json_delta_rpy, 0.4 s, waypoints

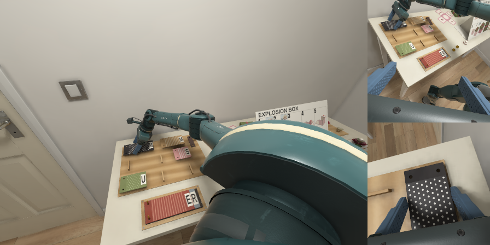R 624 -346 25, 32 44 -84, 80 -60 -1, 75. L 345 49 337, 3 -79 -61, -98 -15 14, 110. Base. Camera 83 -70 570, 50 -65 -57, -79 -61 0

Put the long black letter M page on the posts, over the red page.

{"right": {"position": {"x": -5.9, "y": 2.0, "z": 19.1}, "rotation": {"roll": -0.1, "pitch": 0.0, "yaw": 0.0}, "grip": 0.63}, "left": {"position": {"x": 0.0, "y": 0.2, "z": 0.2}}, "base": {"forward": -0.1, "left": 0.1, "turn_left": 0.0}}
